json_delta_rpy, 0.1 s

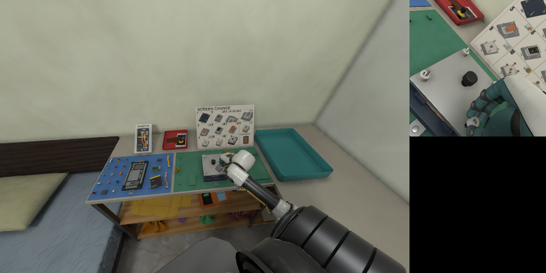R 401 -383 67, 3 -3 -100, 98 -18 4, 6, tips 14 35 125, 24 55 125, 6 57 125, -10 43 56, -22 42 51. Base. Head -32 40. Camera 70 -50 696, 64 -40 -65, -52 -85 1

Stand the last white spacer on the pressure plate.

{"arm": {"position": {"x": -0.4, "y": 0.1, "z": -3.3}, "grip": 0.00}}
